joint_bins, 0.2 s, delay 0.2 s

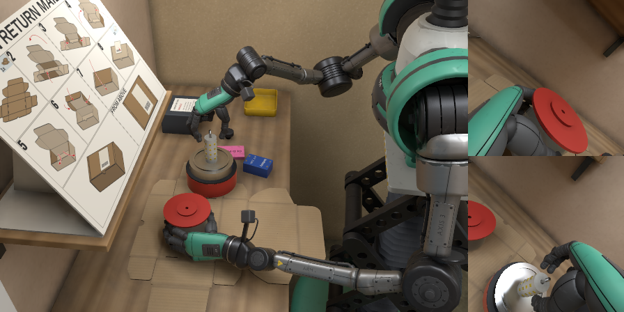R joints 38 17 -42 107 20 -87 31, 500 -17 160, 0 1 -100, 96 29 0, 44, tips 15 17 125, 23 76 126, 6 76 126, -10 40 66, -22 39 59. L joints -9 25 -11 95 -26 6 128, 504 186 53, 57 -79 -21, -81 -58 -3, 88, tips 16 6 124, 21 -97 126, 3 -97 125, -13 -95 122, -27 -93 108. Torso joints 319. Base. Camera 238 883 839, 17 -76 -62, -98 -22 0

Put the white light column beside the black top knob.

126 128 127 127 126 131 128 76 128 130 128 128 125 128 128 125 128 128 128 128 128 128 128 124 131 131 130 129 130 129 255 129 132 127 128 123 127 128 124 128 128 124 128 128 125 126 128 128 128 128
